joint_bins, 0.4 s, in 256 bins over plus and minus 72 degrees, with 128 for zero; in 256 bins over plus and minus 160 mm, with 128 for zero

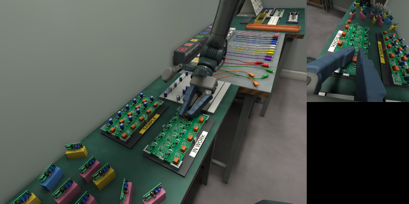R joints 8 72 96 69 62 14, 526 134 38, -8 85 -53, 100 9 -1, 9. Torso joints 316. Base. Camera 285 518 424, 57 -57 -59, -75 -65 -9

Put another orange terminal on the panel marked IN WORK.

128 128 128 128 128 128 69 128 128 128 128
